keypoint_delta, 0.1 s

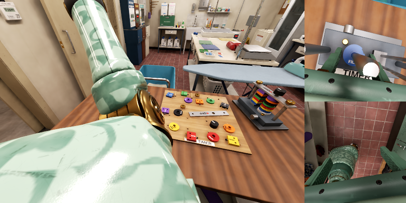R 389 300 -323, 0 100 0, 12 0 -99, 110. L -173 403 649, 10 90 42, 97 0 -24, 60. Base. Head 83 38. Camera 475, 0 62 78, 100 0 0

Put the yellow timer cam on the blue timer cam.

R500500500 L500467505499503491499504491 B500500500 E500500
